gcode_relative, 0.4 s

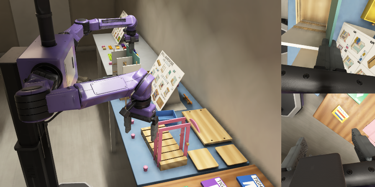R 440 -370 348, 0 0 -100, 87 -50 0, 94. L 423 668 280, 0 0 -100, 95 30 0, 4. Base. Camera 398 -1175 962, 4 87 -49, 100 -5 1

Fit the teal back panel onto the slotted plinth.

T2 G91 G1 X0.0 Y-0.6 Z-26.3 A0.0 B0.0 C0.0 S0.5
